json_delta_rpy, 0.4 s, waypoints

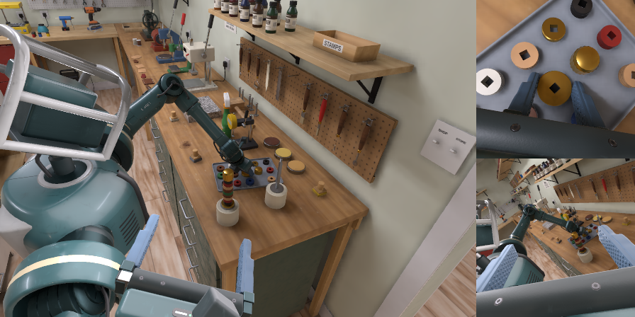R 258 -299 488, 34 94 -7, 90 -35 -26, 110. L 554 372 20, 46 30 -84, 54 -84 0, 45. Base. Camera 235 -525 778, 24 77 -59, 96 -27 3

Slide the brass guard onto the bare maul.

{"right": {"position": {"x": 0.3, "y": 0.1, "z": 0.0}}, "left": {"position": {"x": -15.2, "y": -94.9, "z": 124.5}, "rotation": {"roll": -0.1, "pitch": 0.0, "yaw": 2.6}, "grip": 0.36}, "base": {"forward": -0.1, "left": 0.1, "turn_left": 0.0}}
